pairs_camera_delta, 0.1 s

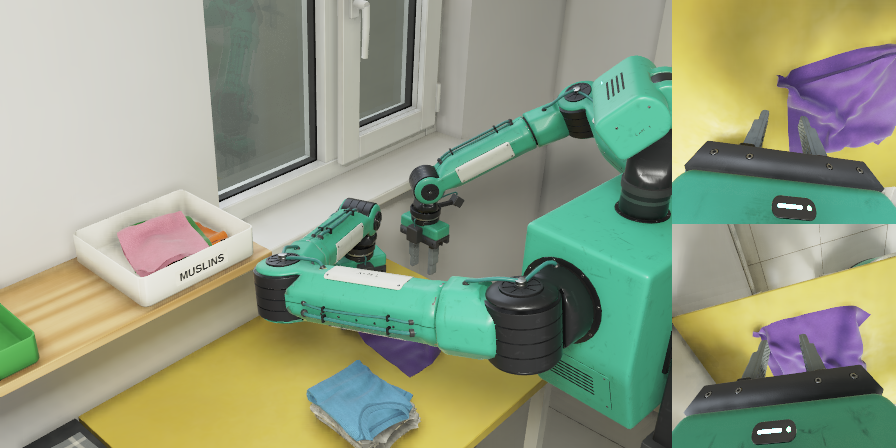R 204 95 1950, 1 88 48, 67 35 -66, 44. L 46 169 1795, -1 88 47, 91 -19 36, 44. Base. Camera 1907, 0 -87 -49

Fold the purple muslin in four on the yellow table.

R: position x=+6 y=+1 z=-6 rotation rx=+0.2 ry=-0.2 rz=+0.2 | L: position x=+3 y=+2 z=-4 rotation rx=+0.7 ry=+7.4 rz=+4.3 | base forward=+0 left=+0 turn_left=+0.0
